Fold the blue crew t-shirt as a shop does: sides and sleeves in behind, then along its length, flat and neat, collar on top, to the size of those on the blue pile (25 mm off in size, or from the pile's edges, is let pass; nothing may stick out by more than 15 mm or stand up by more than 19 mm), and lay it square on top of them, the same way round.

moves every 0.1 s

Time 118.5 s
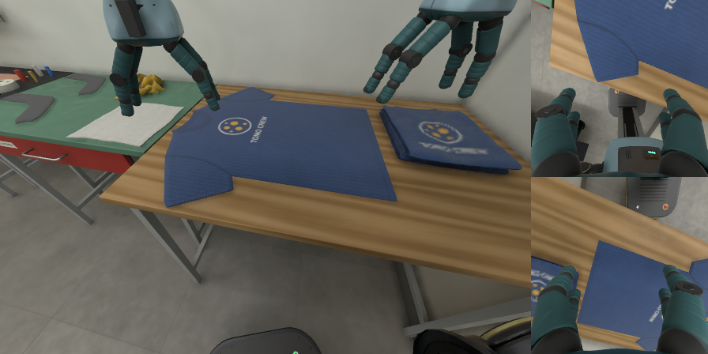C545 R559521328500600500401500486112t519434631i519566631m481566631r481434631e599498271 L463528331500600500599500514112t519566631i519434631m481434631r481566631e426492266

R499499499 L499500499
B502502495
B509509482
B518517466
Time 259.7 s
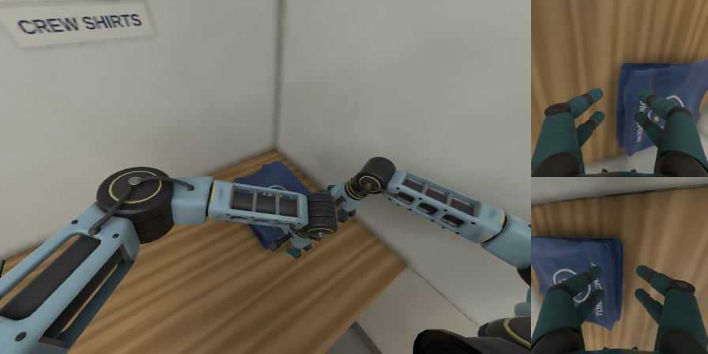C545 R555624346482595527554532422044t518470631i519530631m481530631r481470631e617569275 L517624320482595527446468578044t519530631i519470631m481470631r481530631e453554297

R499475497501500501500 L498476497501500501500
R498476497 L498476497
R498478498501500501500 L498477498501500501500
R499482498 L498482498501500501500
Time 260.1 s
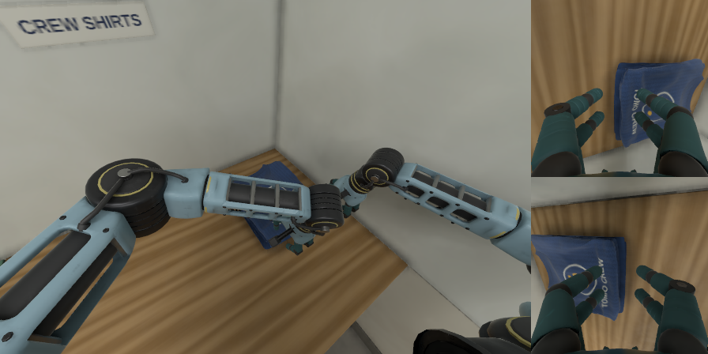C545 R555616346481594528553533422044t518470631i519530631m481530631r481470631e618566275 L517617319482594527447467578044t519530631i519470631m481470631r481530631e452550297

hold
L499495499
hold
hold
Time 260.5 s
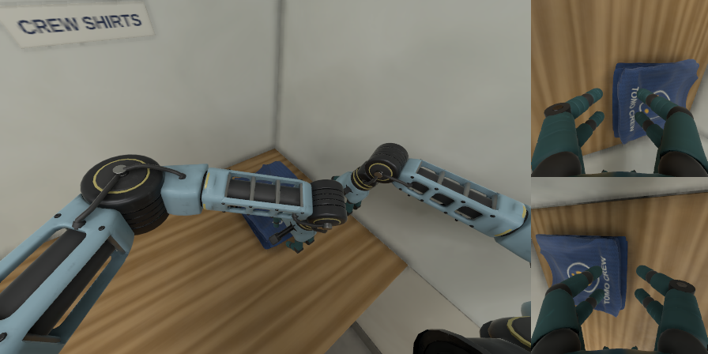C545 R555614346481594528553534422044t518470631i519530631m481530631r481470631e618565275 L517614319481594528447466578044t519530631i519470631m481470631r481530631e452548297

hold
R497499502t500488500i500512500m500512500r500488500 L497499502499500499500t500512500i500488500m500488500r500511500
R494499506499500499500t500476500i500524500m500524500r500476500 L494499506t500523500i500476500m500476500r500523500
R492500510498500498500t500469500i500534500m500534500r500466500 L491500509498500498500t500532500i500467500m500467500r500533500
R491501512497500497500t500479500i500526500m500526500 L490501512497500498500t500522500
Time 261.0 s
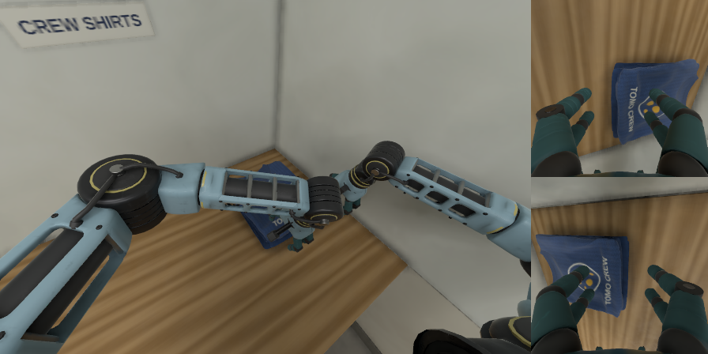C545 R554614348481595527553533422088t518447632i519551632m481551632r481449632e616567277 L515614321482595527447467578087t519553632i519449632m481449633r481550632e450549298

R491501514496500497500t500488499i500515499m500515499 L489501513496500497500t500513499i500485499m500485499r500516499
R490502515496500497500t500495499 L488502514496500497500i500494499m500494499
R490502515496500497500 L488503514496500497500
R489503516496500496500 L487504515496500497500
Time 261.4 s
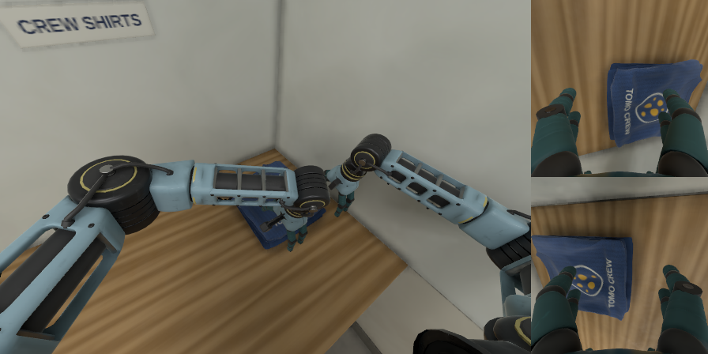C545 R552615352484596522554527421112t518435631i519566631m481565631r481434631e611571283 L512615325485596523446473579112t519566631i519434631m481434631r481566631e446549298

R488504517496500496500 L487504516495500496500
R488505518495500496500 L486505517495500496500
R488505518495500496500 L487506517495500496500
R489506518495500496500 L486506517495500496500
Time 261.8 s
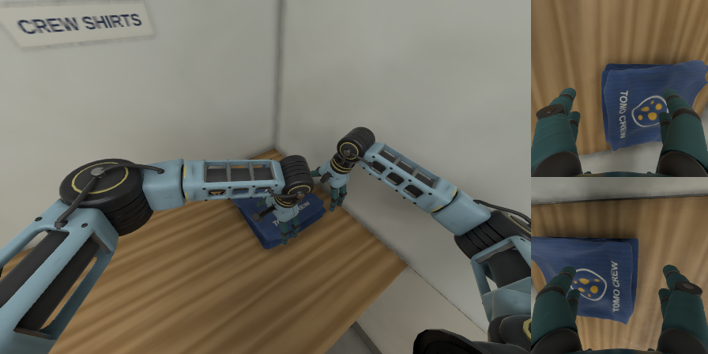C545 R548616358488598517556520419112t518434631i519566631m481566631r481434631e603574291 L509616331489598517445480581112t519566631i519434631m481434631r481566631e443551298

R489507517496500496500 L487506517495500496500
R489508517496500496500 L487507516495500496500
R489508517496500496500 L487508515495500497500
R490509516496500496500 L487510515495500497500
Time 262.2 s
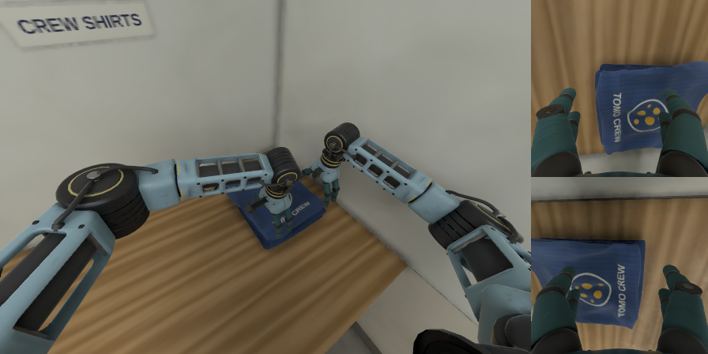C545 R545619364492599511556513418112t518434631i519566631m481566631r481434631e595575297 L505619336492599511444487582112t519566631i519434631m481434631r481566631e440553298

R491510515496500496500 L488511514496500497500
R491511514496500497500 L489512513496500496500
R492512513496500497500 L490512512496500496500
R493512513497500497500 L490512511496500497500
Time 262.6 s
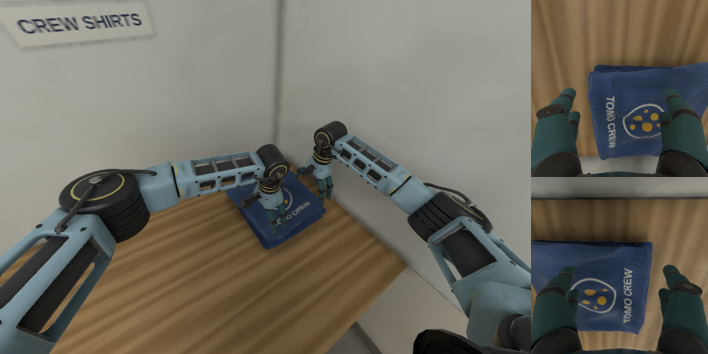C545 R543623369496600506557507418112t518434631i519566631m481566631r481434631e587575302 L502623341496600505444493582112t519566631i519434631m481434631r481566631e439556297

R493512511497500497500 L491512510497500497500
R494511510497500497500 L492512508497500498500
R494510508 L493511507497500498500
R495509507498500498500 L494510506498500498500
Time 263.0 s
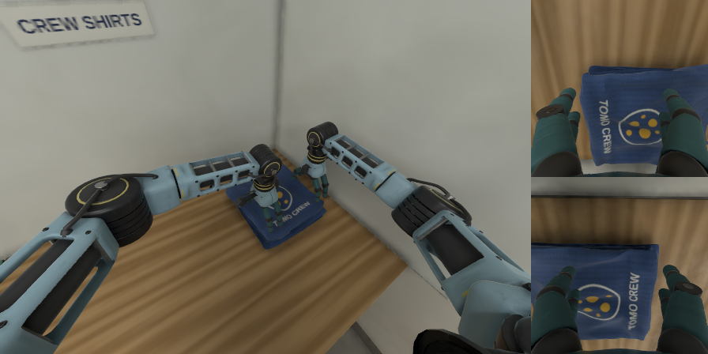C545 R541627373499600501557502418112t518434631i519566631m481566631r481434631e580574305 L499627344499600501444498583112t519566631i519434631m481434631r481566631e440559297

L496507504
hold
hold
hold
hold
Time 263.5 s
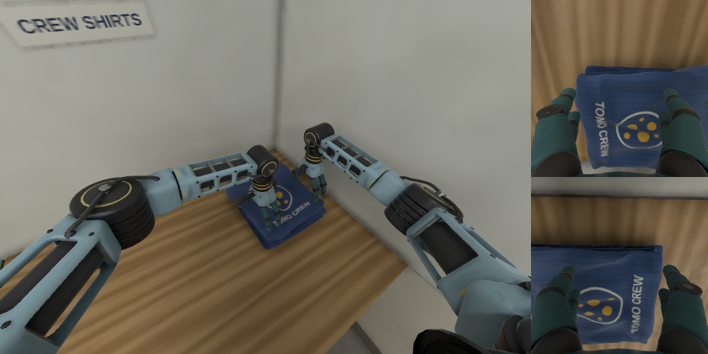C545 R541628374500600500557500418112t518434631i519566631m481566631r481434631e578574306 L499629345500600500444500583112t519566631i519434631m481434631r481566631e440560297

R499503499 L499503499
R499508499 L499507499
R500513499 L499512499
R500515499 L499515498
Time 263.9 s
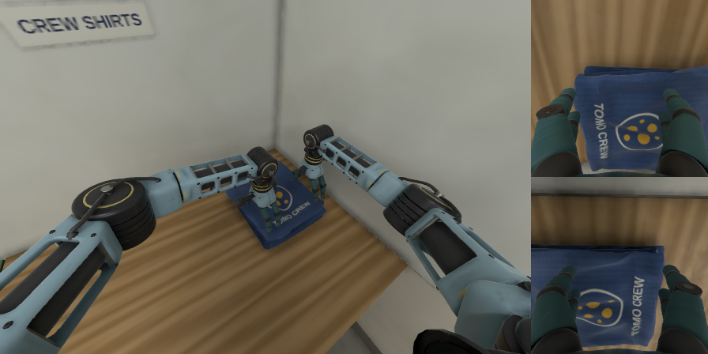C545 R541631374500600500557500418112t518434631i519566631m481566631r481434631e577575306 L499631346500600500444500583112t519566631i519434631m481434631r481566631e441561297

R500517499 L499517498
R500519498 L499519498
R499519498 L499519498
R499518498 L499518498
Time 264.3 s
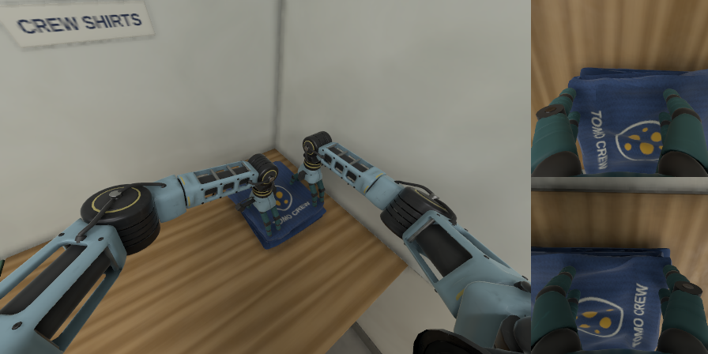C545 R541637374500600500557500418112t518434631i519566631m481566631r481434631e576576306 L499637345500600500444500583112t519566631i519434631m481434631r481566631e442564296

R499516499 L499516498
R500513499 L499513499
R500509499 L499509499500500500500
hold
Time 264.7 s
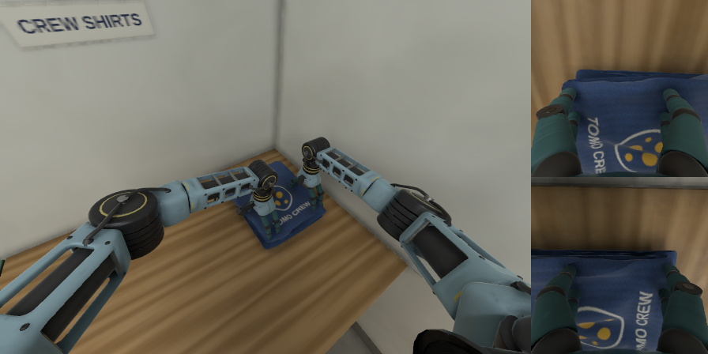C545 R541641374500600500557500418112t518434631i519566631m481566631r481434631e574578305 L499641345500600500444500583112t519566631i519434631m481434631r481566631e443566295

hold
hold
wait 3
R499501498 L499501499
R499502498 L499504499
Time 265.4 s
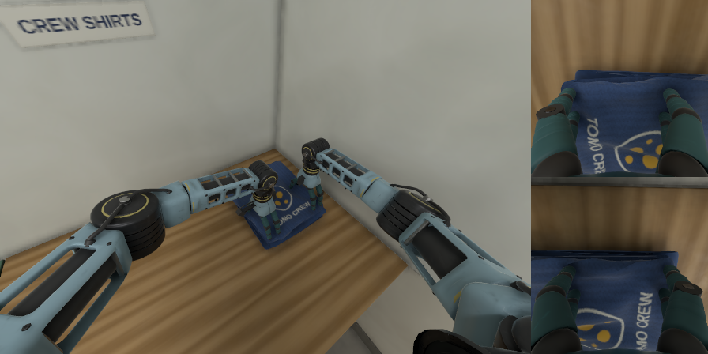C545 R541642374500600500557500418112t518434631i519566631m481566631r481434631e574578305 L499642345500600500444500583112t519566631i519434631m481434631r481566631e444566295

R499503498m500501499 L499506499
R500503499 L499506499
R500504499 L499506499
Ri500501499m500501500 L499506499
